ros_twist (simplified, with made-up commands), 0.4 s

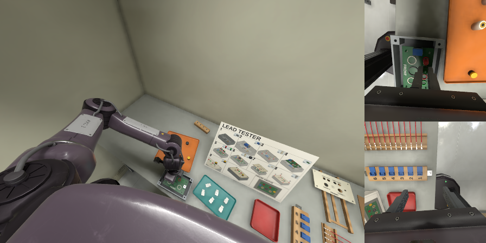R 134 -447 162, 0 0 -100, -99 12 0, 80. L 292 128 55, 0 0 -100, 99 -11 0, 11. Base. Head 20 50. Camera 125 25 756, 60 22 -77, 34 -94 0

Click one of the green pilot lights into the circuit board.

right_twist: {linear: {x: 0.000, y: 0.000, z: 0.000}, angular: {x: 0.00, y: 0.00, z: 0.00}}
right_gripper: {position: 0.080}
left_twist: {linear: {x: 0.000, y: 0.000, z: -0.007}, angular: {x: 0.00, y: 0.00, z: 0.00}}
left_gripper: {position: 0.007}
cmd_vel: {linear: {x: 0.000, y: 0.000}, angular: {z: 0.000}}
head: {pan: 0.00, tilt: 0.00}
